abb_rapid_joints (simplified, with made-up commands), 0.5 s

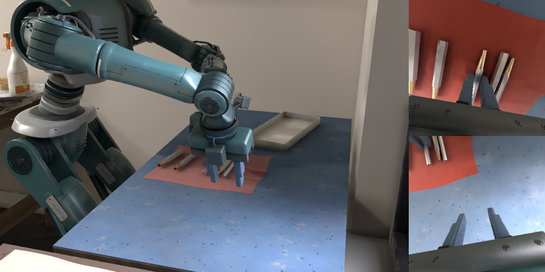R joints 97 55 -115 67 -54 71 -85, 536 -362 85, 2 41 -91, 100 -6 0, 42. L joints 67 -8 -81 68 65 -92 -19, 434 -118 17, -1 -2 -100, 100 -4 -1, 14. Torso joints 318. Base. Camera 760 -1237 475, -28 91 -32, 95 30 1
T_ROB_R: MoveAbsJ [97.5,55.1,-114.7,66.7,-53.6,71.3,-84.8], v10, fine, tool0;
T_ROB_R: g_MoveTo 42.3;
T_ROB_L: MoveAbsJ [67.4,-7.6,-80.6,68.3,65.4,-91.8,-18.7], v10, fine, tool0;
T_ROB_L: g_MoveTo 14.1;
Set_torso [317.9];
Set_base [0.0,0.0,0.0];

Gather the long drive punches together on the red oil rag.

T_ROB_R: g_MoveTo 42.9;
T_ROB_L: MoveAbsJ [68.5,-7.6,-79.7,69.0,66.1,-93.1,-18.4], v20, fine, tool0;
T_ROB_L: g_MoveTo 19.0;
Set_base [0.2,-0.2,0.0];
